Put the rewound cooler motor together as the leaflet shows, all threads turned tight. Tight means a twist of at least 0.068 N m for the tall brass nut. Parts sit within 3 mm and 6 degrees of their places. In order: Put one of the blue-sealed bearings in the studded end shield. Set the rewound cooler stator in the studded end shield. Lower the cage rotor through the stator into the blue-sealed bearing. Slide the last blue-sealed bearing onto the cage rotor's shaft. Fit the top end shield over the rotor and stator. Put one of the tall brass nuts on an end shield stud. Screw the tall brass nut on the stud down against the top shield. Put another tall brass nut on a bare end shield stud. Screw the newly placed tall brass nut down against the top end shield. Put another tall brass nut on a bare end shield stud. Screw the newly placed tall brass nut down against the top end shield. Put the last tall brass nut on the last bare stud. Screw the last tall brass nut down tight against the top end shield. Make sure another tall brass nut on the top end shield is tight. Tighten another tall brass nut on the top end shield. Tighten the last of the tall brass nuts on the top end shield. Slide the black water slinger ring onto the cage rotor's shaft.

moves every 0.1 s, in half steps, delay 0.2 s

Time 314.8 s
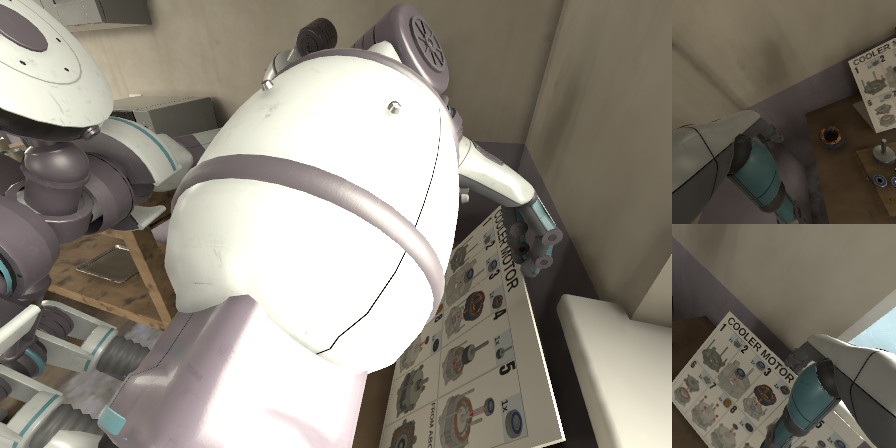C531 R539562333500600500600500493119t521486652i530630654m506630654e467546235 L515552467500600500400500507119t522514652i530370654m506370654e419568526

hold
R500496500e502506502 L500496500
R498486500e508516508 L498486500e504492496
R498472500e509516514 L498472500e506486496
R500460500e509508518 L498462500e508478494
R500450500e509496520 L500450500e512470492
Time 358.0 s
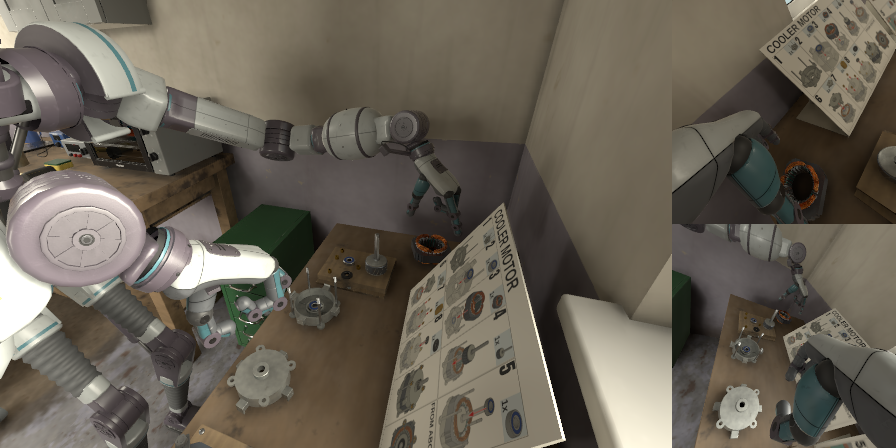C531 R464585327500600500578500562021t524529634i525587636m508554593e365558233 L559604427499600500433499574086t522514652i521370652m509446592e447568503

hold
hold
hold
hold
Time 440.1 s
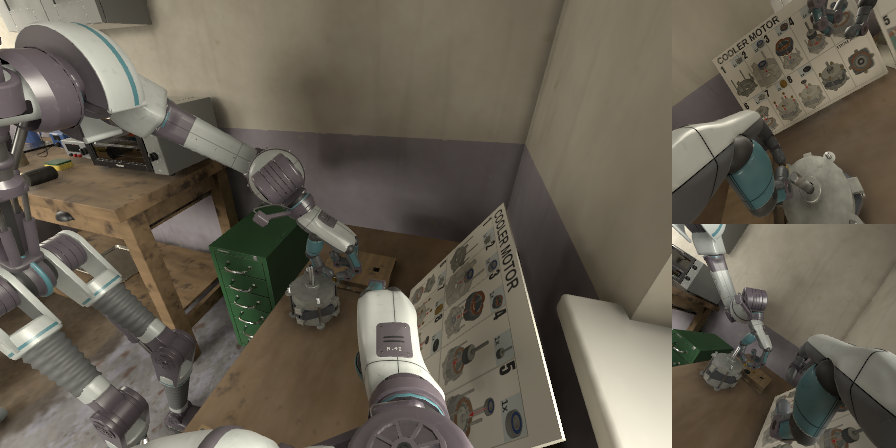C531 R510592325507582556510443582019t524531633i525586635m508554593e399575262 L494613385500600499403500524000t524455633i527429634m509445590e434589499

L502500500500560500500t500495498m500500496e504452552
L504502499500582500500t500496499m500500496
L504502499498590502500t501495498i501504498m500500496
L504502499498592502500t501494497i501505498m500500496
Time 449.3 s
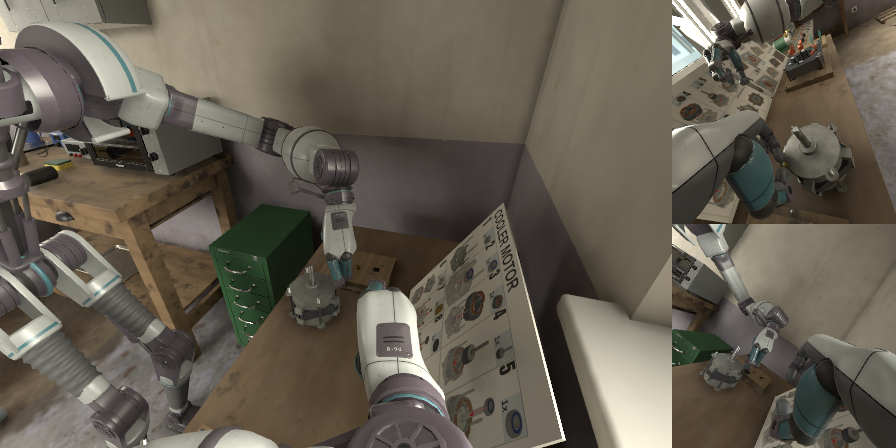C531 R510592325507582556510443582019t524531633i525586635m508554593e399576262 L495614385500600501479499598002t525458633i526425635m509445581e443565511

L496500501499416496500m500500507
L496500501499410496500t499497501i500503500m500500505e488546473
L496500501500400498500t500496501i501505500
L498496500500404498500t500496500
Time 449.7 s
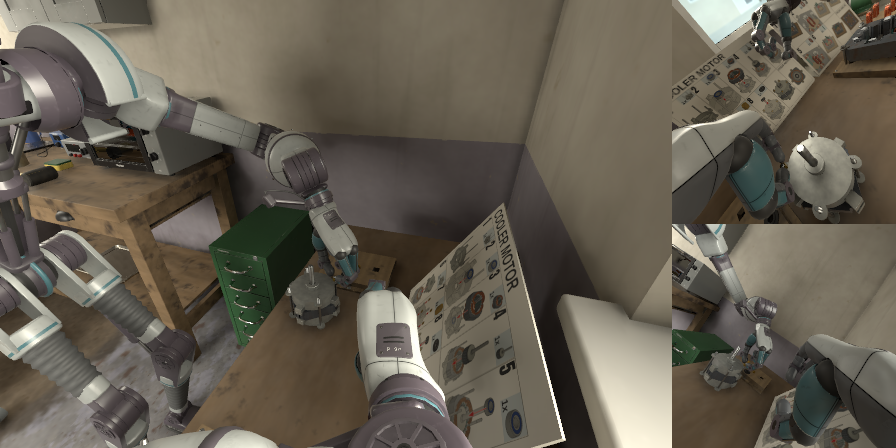C531 R510592325507582556510443582019t524531633i525586635m508554593e399576262 L494614385500600501428499570003t525458633i526425635m509446591e438570513

L498498498502440498500t500496500i501505500
Li500499500
Lt500500499i500501499
Lt501498498i500503498m500500498
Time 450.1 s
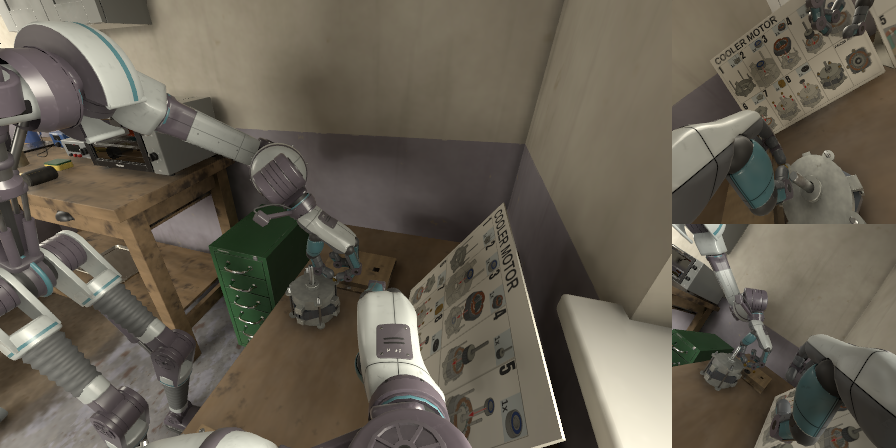C531 R510592325507582556510443582019t524531633i525586635m508554593e399575262 L494613385500600500403500524000t524454634i527429636m509445592e438581503

L500502500502510500500m500500496
L500502500500538500500t500498499i500504499
L502502500500566500500t500497499m500500496
L502502502500582500500t501496498i501504498m500500496e500438557
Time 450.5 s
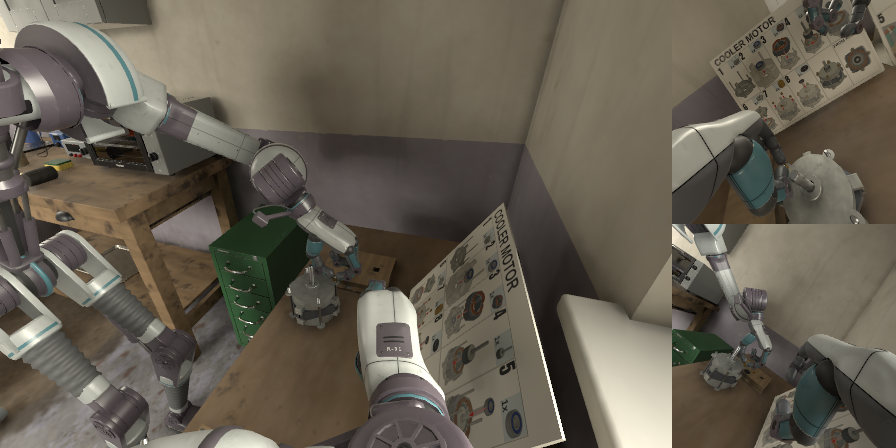C531 R510592325507582556510443582019t524531633i525586635m508554593e399575262 L494613385500600501404500529000t524454633i527429635m509445589e438581502

L502504500498588502500t501495498i501505498m500500496
L504504499498590502500m500500496
L504504499498586502500t501495497i501506497m500500497
L504504499498582502500t501494497i501507497m500500497
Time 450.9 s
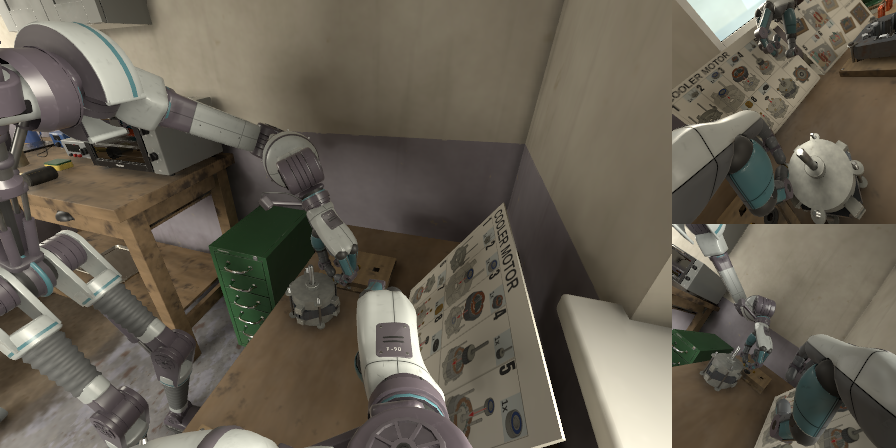C531 R510592325507582556510443582019t524531633i525586635m508554593e399575262 L494613385501600501435500576000t524454633i527429635m509445585e438571512

L504504499498582502500t501493497m500499497
L504504499498584502500
L504504499500586502500
L504504497500592502500
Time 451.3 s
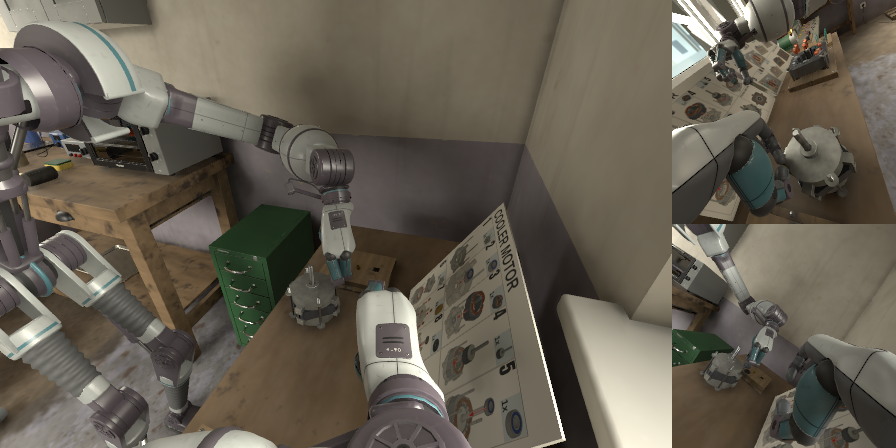C531 R510592325507582556510443582019t524531633i525586635m508554593e399575262 L494613384501600500489500599000t524454633i527429635m509444580e443564512

L504506497500600502500
L504504497500598502500t500495498i501505498m500500499
L504504497500564502500t500499499i500502499
L504504499502520502500t500501500i500499500m500500501
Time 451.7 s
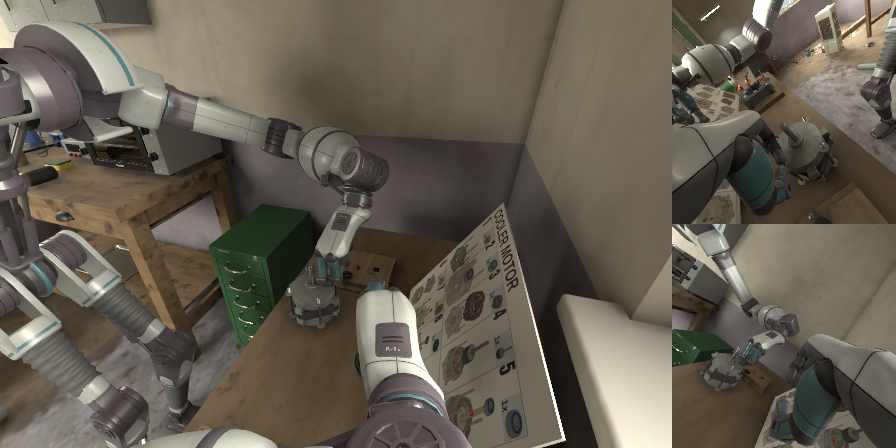C531 R510592325507582556510443582019t524531633i525586635m508554593e399575262 L494613384501600499553500585000t525454633i527429635m509444580e451564501

L503504504502470502500m500500501
L501504506502434500500t500502500e468496557
L499502506500414500500t500502500i500498500
L499500506498408498500t500503500i499497500
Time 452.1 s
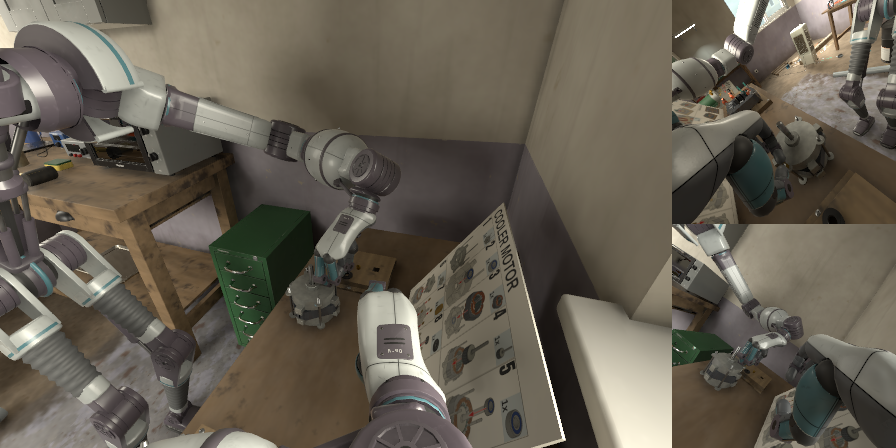C531 R510592325507582556510443582019t524531633i525586635m508554593e399575262 L495613383500600499561500579000t524454633i527429635m509444580e454565495

L501500504498408498500i499497500
L498498502498410498500t500502500e453510549
L498498502498414498500e454528533
L496500503498416498500m500501506
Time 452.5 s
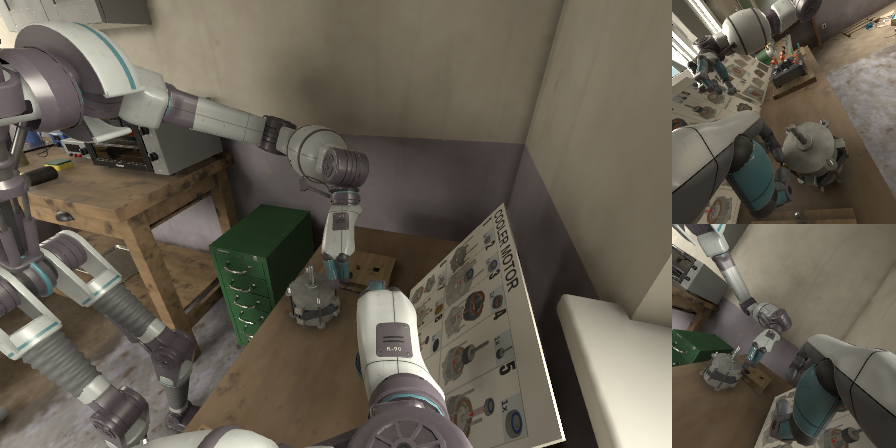C531 R510592325507582556510443582019t524531633i525586635m508554593e399575262 L495614384500600501504499600002t524457633i527425635m509444580e446564509

L496500503498416498500m500502509
L496498501500414498500m500501509
L496498501500410498500t500497500i500503500m499500507
L496500499502400498500t500495500i501504500
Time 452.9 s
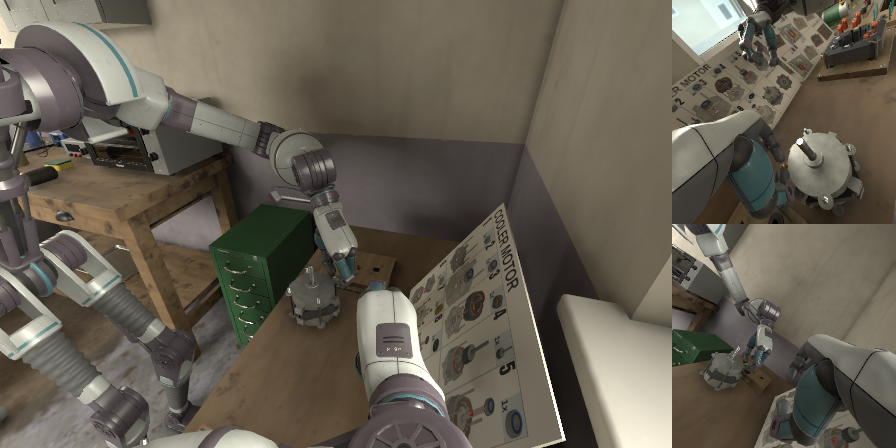C531 R510592325507582556510443582019t524531633i525586635m508554593e399575262 L494614385499600500441500581003t524458633i527424635m509446587e438569513

L496498501501402496500i501504500
L498498498501434496500t500497500i501505500m500500501
Lt500497500i499500500
Lt500500499i500501499
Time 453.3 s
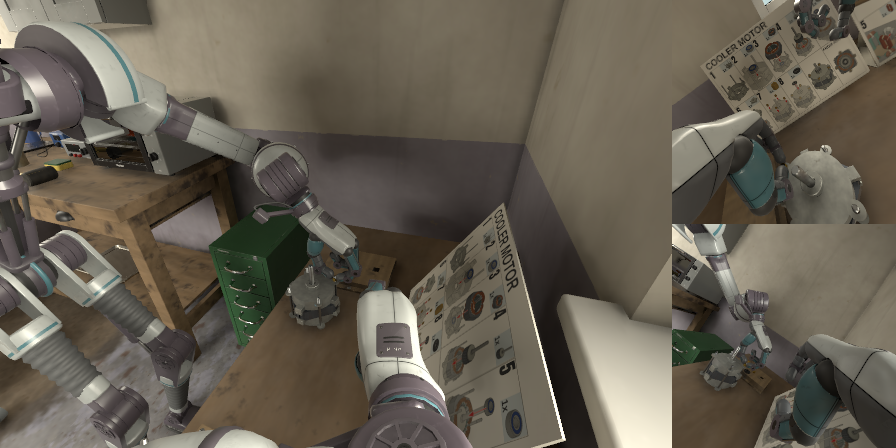C531 R510592325507582556510443582019t524531633i525586635m508554593e399575262 L494614385500600499404500528000t524454633i527428635m508446593e436582504

L500502500502508500500t500498498i500502498m500500497
L502502500500536500500m500500496e501468532
L502502500500566500500t500498499i500503499m500500496
L502500502500582500500t501497499m500500496
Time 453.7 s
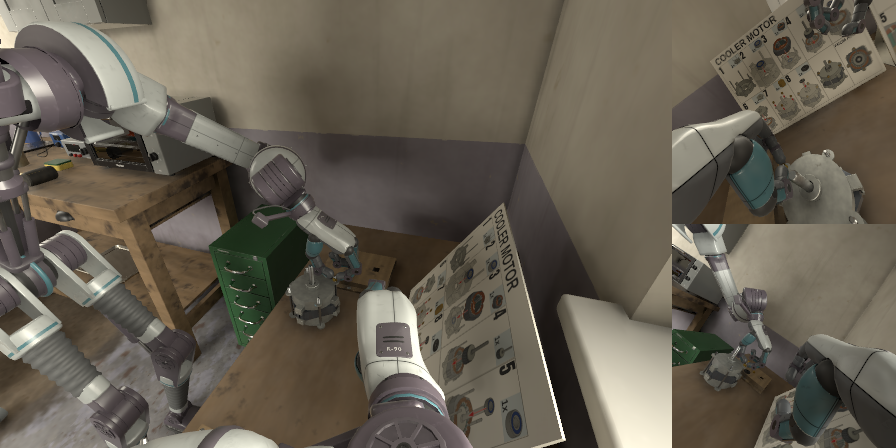C531 R510592325507582556510443582019t524531633i525586635m508554593e399575262 L494614385500600501404500528000t524454633i527429635m508446591e436584501

L504502501498588502500t501496498i501504499m500500496
L504502499498590502500m500500496
L504502499498588502500t501495498i501505498m500500497
L504502499498584502500m500499497
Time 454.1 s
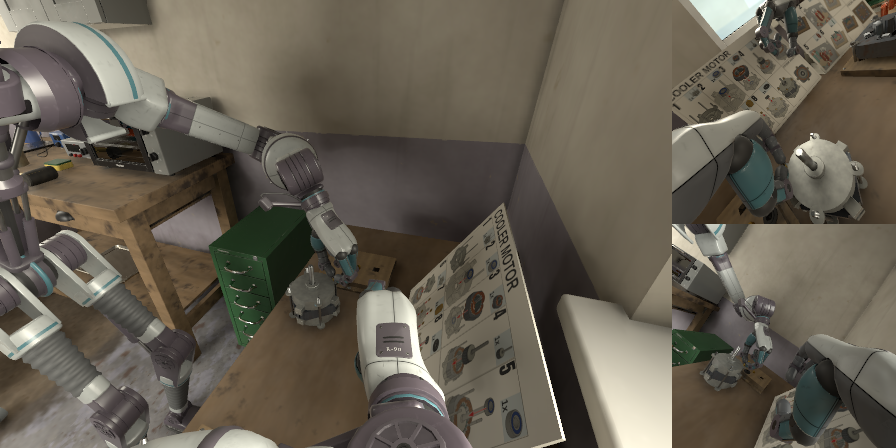C531 R510592325507582556510443582019t524531633i525586635m508554593e399575262 L494613385501600501434500576000t524454633i527429635m508446586e437573511

L504502499498584502500t501494497i500506498m500499497
L504504497498586502500t501493497i501506498m500499497
L504504497498586502500m500500497
L504504497500592502500
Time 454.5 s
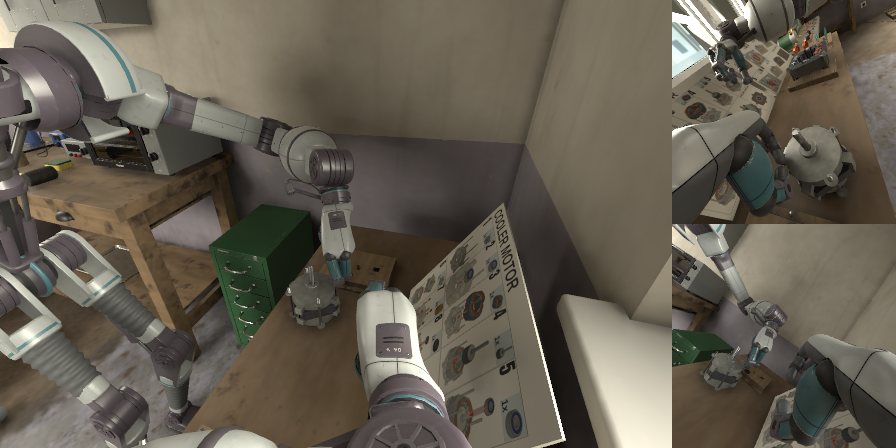C531 R510592325507582556510443582019t524531633i525586635m508554593e399575262 L494613384501600500489500599000t524454633i527429635m508445582e442566512

L504504497500602502500
L503504495500598502500t501496498i501504498
L504504497502564502500t500499500i500501500
L504504499502516502500t500501500i500499500m500500501
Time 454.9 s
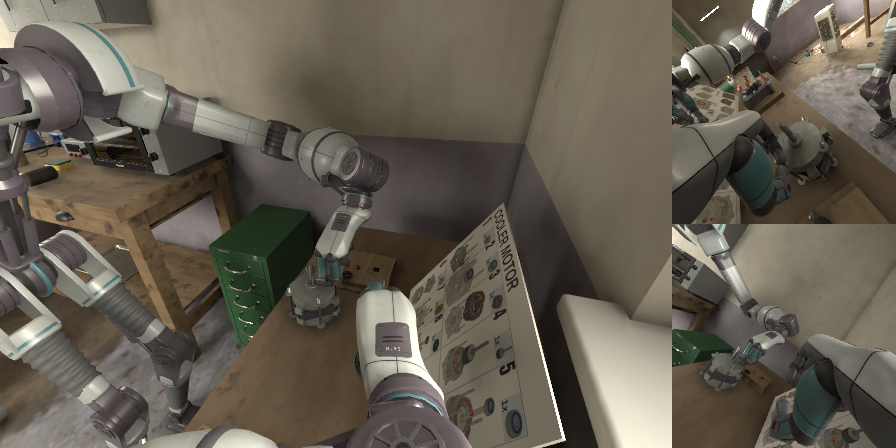C531 R510592325507582556510443582019t524531633i525586635m508554593e399575262 L494613384501600499553501585000t524454633i528429635m508445579e451566500

L502504502502466502500
L501502506500432500500t500502500i500499500e466498560
L499500506500414500500t500502500i500498500
L499500506500406500500t500503500i500497500
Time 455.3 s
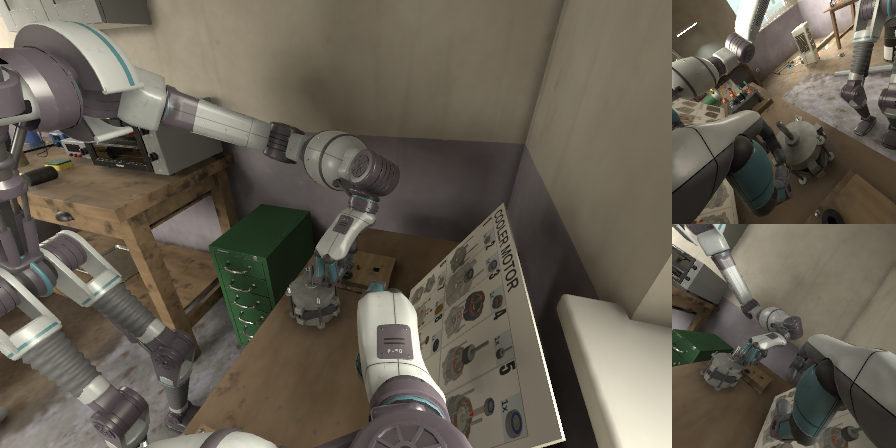C531 R510592325507582556510443582019t524531633i525586635m508554593e399575262 L495613383500600499560500580000t524454633i528428635m508445580e454566495

L499500504498408498500i499498500
L498498502498412498500
L496498503498416498500t500501500m500501504
L496498503498418498500m500500507
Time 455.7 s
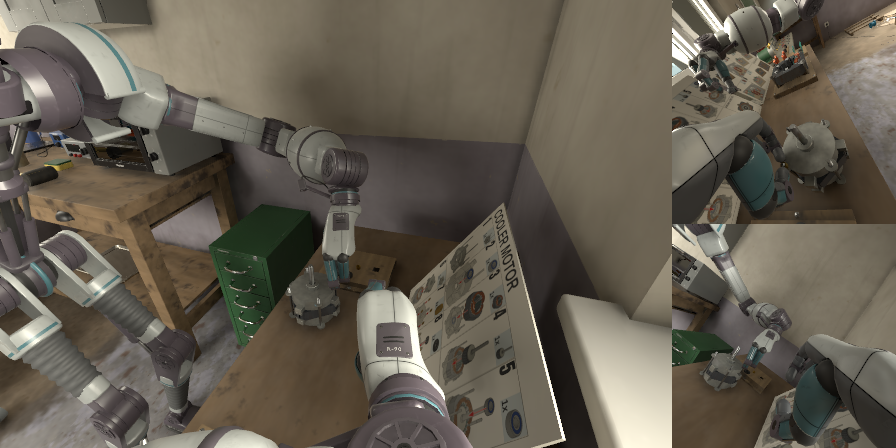C531 R510592325507582556510443582019t524531633i525586635m508554593e399576262 L495614384500600501502499600002t524457633i527425635m508445580e445565508

L496500503498418498500m500501509
L496498501497416496500m500500507
L496498501499410496500m500500503e488546473
L496500501502400498500t500501501m500500503
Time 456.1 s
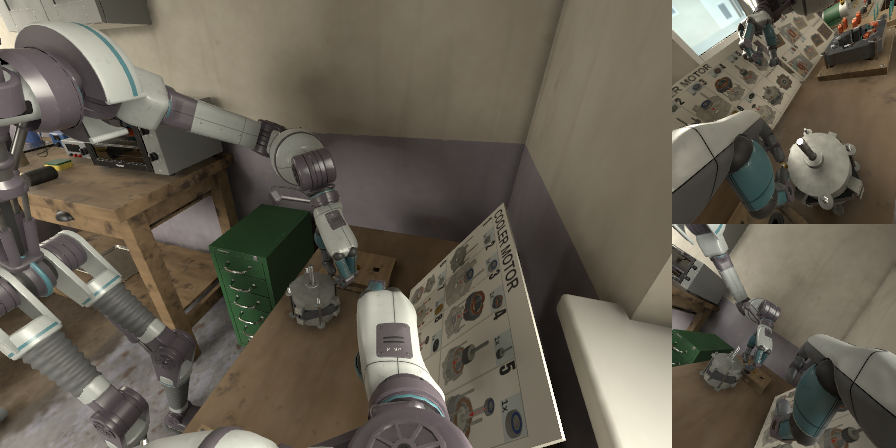C531 R510592325507582556510443582019t524531633i525586635m508554593e399576262 L494614385499600500441499581002t524458633i527425635m508446589e439568513

L498498498500402498500
L497500496500436498500
L500498498502474498500
L500498502
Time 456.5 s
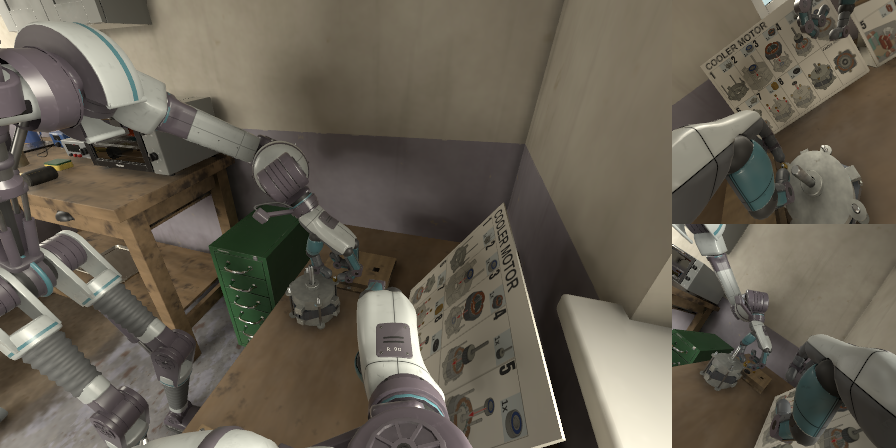C531 R510592325507582556510443582019t524531633i525586635m508554593e399575262 L494614385500600499404500529003t524459633i527425635m508446592e437579505

hold
hold
Lt500499500
Lt500496500i500503501
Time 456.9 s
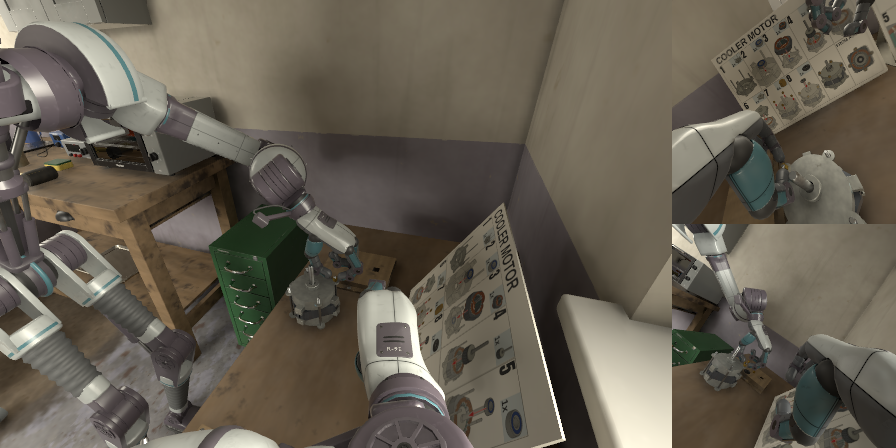C531 R510592325507582556510443582019t524531633i525586635m508554593e399575262 L494613385500600500403500524003t524459634i527425635m508446593e438582502

L500502502500498500500t500495500i500504501
Lt500495499i501505500
L500500502500500500500t500496500i501505500
Lt500501500i500501500
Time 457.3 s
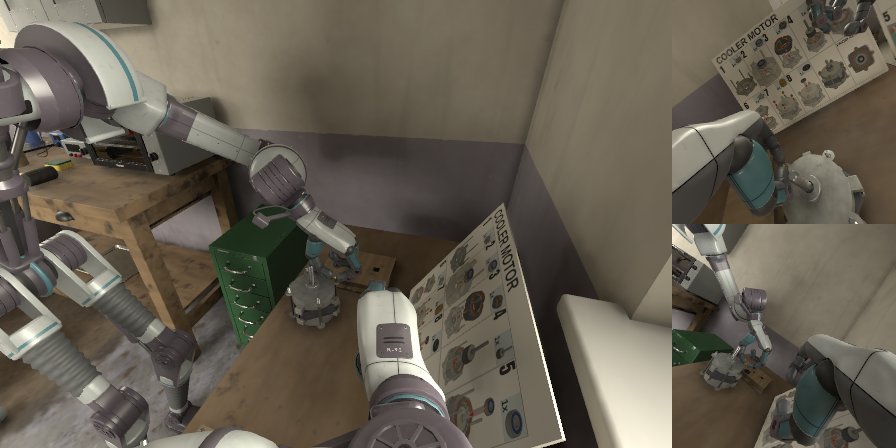C531 R510592325507582556510443582019t524531633i525586635m508554593e399575262 L494614386500600500403500523000t524455634i527428636m508446593e438582502

L500500500500504500500t500499499i500503498m500500499
L500502500500532500500t500498498m500500497e500472530
L502502500500564500500t501497498i501504498m500500496
L502502502500584502500m500500496
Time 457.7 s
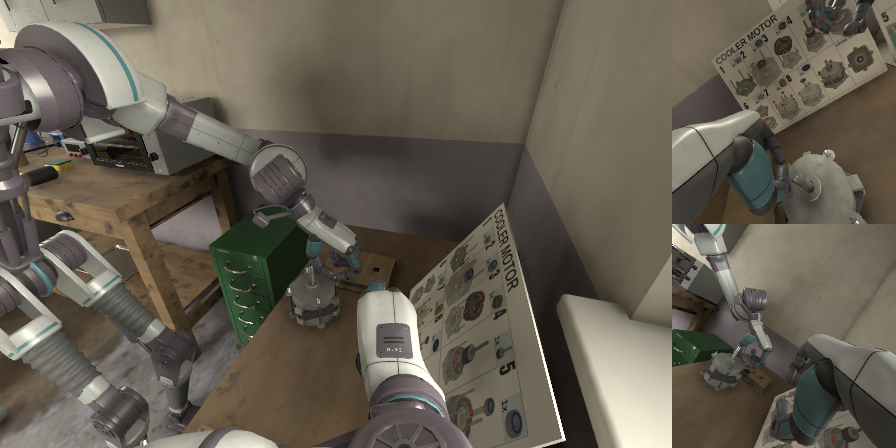C531 R510592325507582556510443582019t524531633i525586635m508554593e399575262 L494613386500600500403500524000t524454633i527429636m508446592e438582502

L502502502500588502500m500500497
L502502500498588502500t500497499m500500497
L502504500498586500500t500496499i500505498m500500497
L502504500498584502500t501496498i501506498m500499497
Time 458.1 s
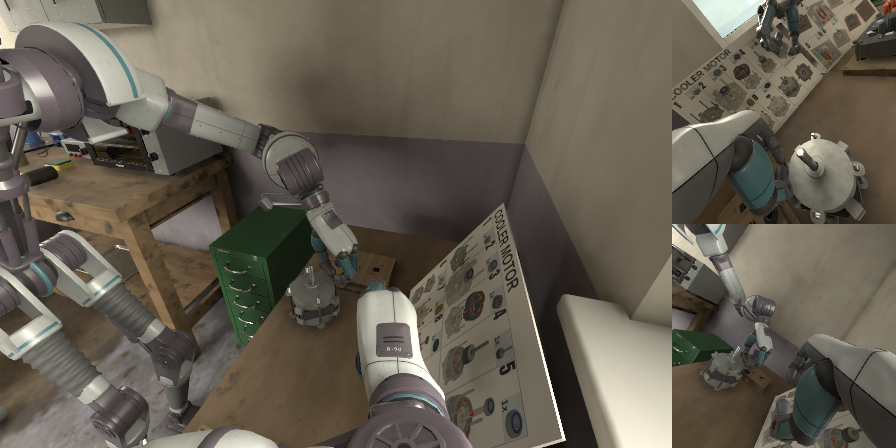C531 R510592325507582556510443582019t524531633i525586635m508554593e399576262 L494613385501600502433499574000t524454633i527429635m509446587e438571511

L504504499498582502500t501495498m500499497
L504504499498584502500i501507497m500499497
L502504500498586502500t501494497i501507497
L502506500500590502500t501493497i501508497m500500498
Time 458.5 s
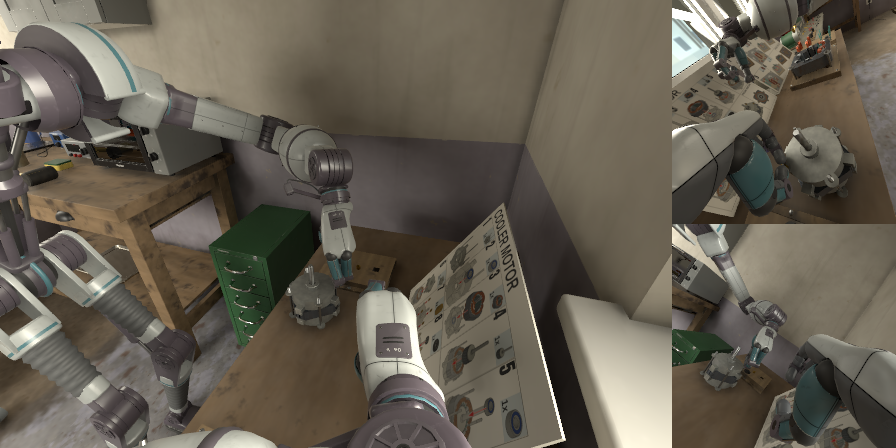C531 R510592325507582556510443582019t524531633i525586635m508554593e399576262 L495613385501600501479499598000t524454633i527429635m509445584e443564512

L502506498500598502500
L502506498500602502500t501494497i501507497m500500498
L502504498502574502500t500498499i500503499m500499500
L502504500502530502500t500501500i500499500m500500501
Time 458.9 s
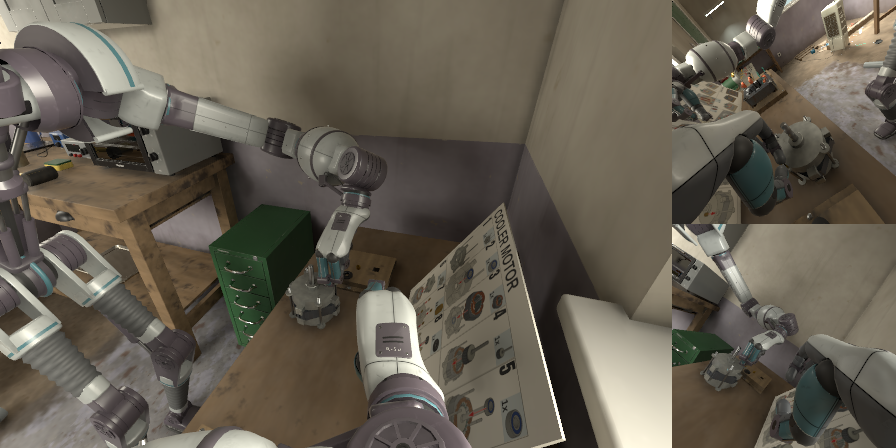C531 R510592325507582556510443582019t524531633i525586635m508554593e399575262 L494613384501600499549500587000t524454633i527429635m509445581e450564502

L503504504502478502500e492494517
L503504506502440500500t500501500
L501502506500418500500t500502500i500498500
L501502506498408500500t500503500i500497500
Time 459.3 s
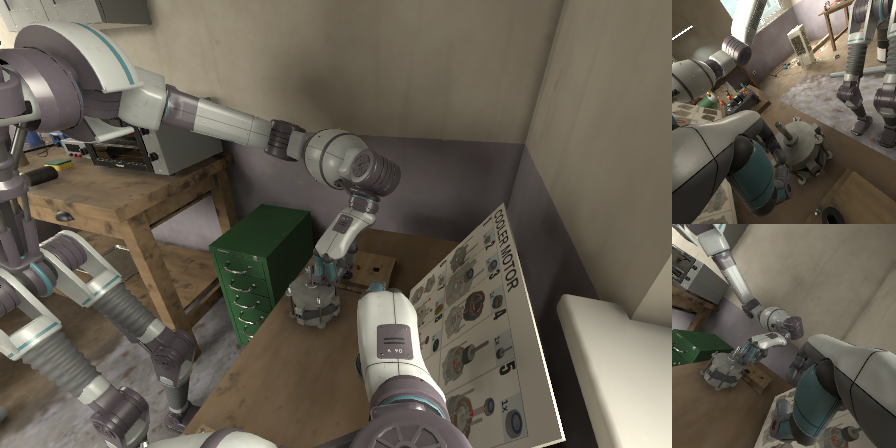C531 R510592325507582556510443582019t524531633i525586635m508554593e399576262 L495613384500600500558500581000t524454633i527428635m509445581e455565495

L501502506498406498500t500503500i499497500
L498500502498410498500i499497500
L496500503498414498500e455524537
L496498503498416498500t500501500i500500499m500501505
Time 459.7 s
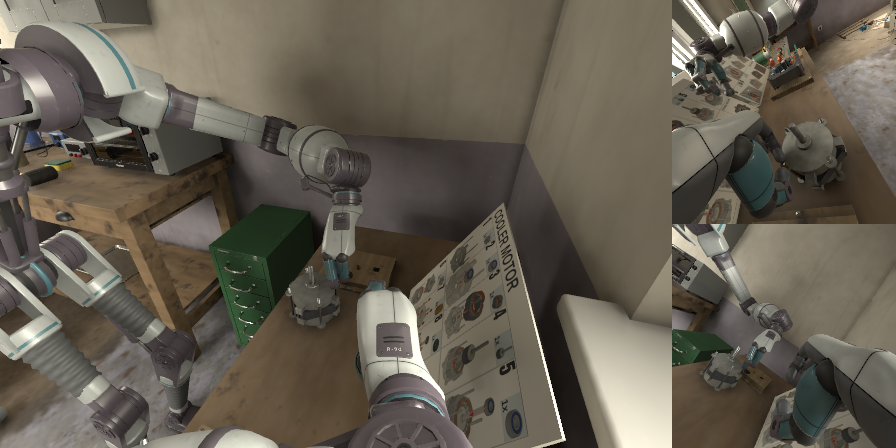C531 R510592325507582556510443582019t524531633i525586635m508554593e399575262 L495614385500600501507499600002t524457633i527425635m509445582e446564508

L496500503498416498500i500501500m500500507
L498496500499414496500m500500507
L496500501500412498500t500497500i500502500m500500507
L496500501502402498500t500495500i501505500
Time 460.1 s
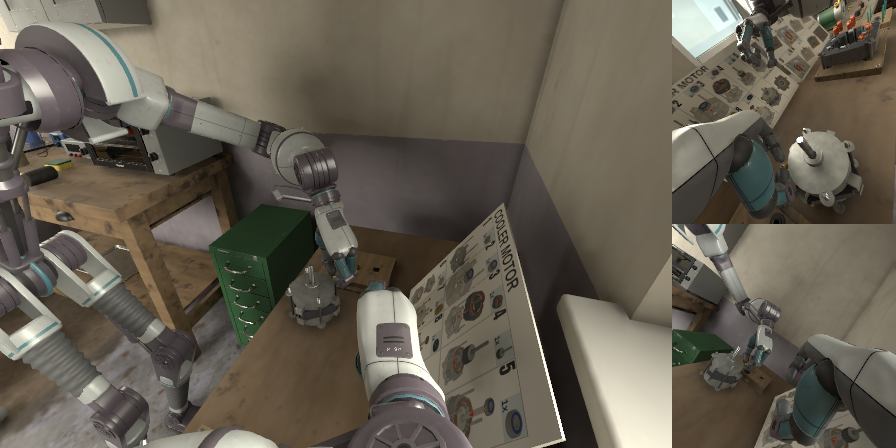C531 R510592325507582556510443582019t524531633i525586635m508554593e399576262 L494614386499600500444499583003t524458633i526424635m509445587e439568513

L496500499502398498500
L497498496501428496500t500497500i500499500
L498498498501466496500t500502500i500501500
L500500502502492498500t500499499i500503499m500500499
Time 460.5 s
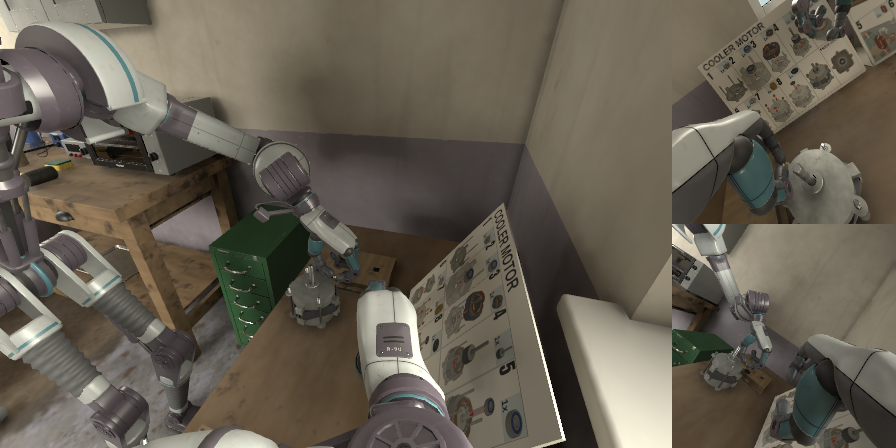C531 R510592325507582556510443582019t524531633i525586635m508554593e399576262 L494614386499600500407499537000t524454633i527428636m509446593e437581505

L500502502502504500500i501505498m500500497
L502502500502530500500t501498499m500501496
L502500498500560500500m500500496
L502500500500580500500t501498499m500500496e500438559
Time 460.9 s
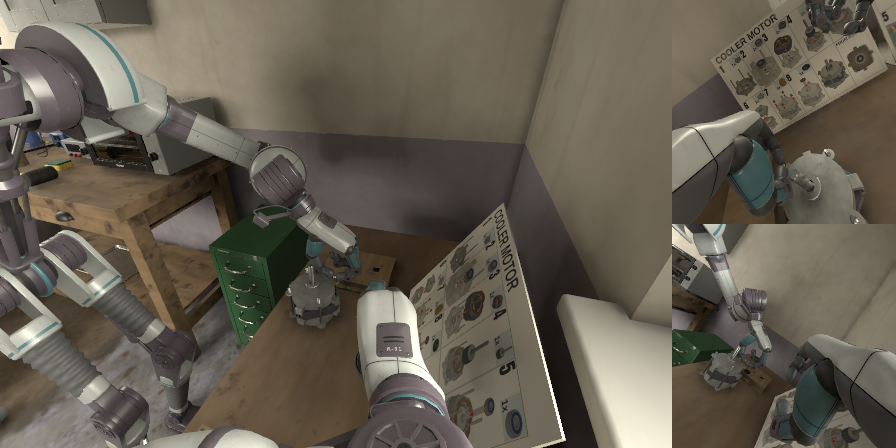C531 R510592325507582556510443582019t524531633i525586635m508554593e399576262 L494614386500600501404500526000t524454632i527429635m509445591e437584502

L502502500498588502500i500502500
L504502499498590502500t500497499i500503499m500500498
L504502499498588502500m500500498
L504502499498586502500t500496499i500504499m500500498
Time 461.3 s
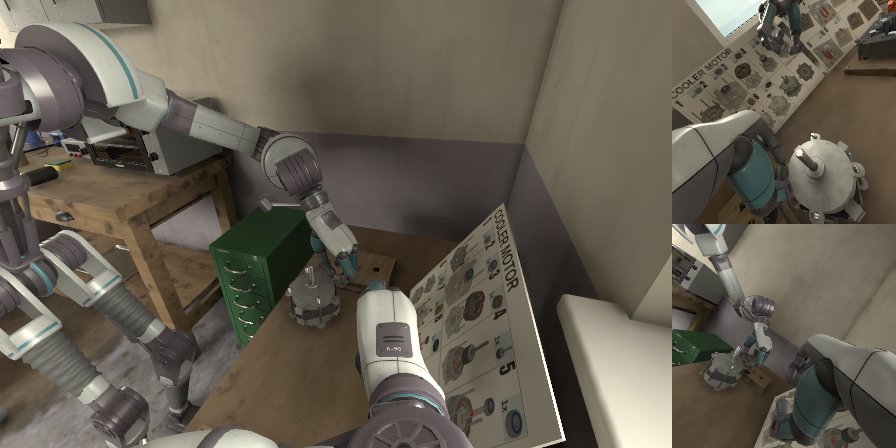C531 R510592325507582556510443582019t524531633i525586635m508554593e399575262 L494614385501600501432499573000t524454632i527429635m509446586e437573511

L504504499498584502500t501495498m500500497
L504504499498584502500i501505498
L504504499498586502500t501494497i501506498m500499497
L504504497500590502500
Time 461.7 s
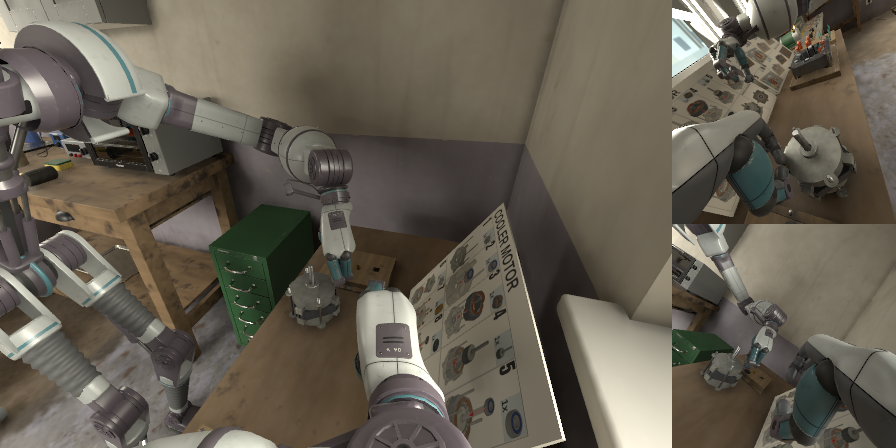C531 R510592325507582556510443582019t524531633i525586635m508554593e399575262 L494613385501600501479499598000t524454633i527429635m509446584e442566512

L504504497500600502500i501507497m500499498
L504504497500604502500t501495498i501505498
L504504497500572502500t500498499i500502499m500501500
L504504499502526502500t500501500i500499500m500501501
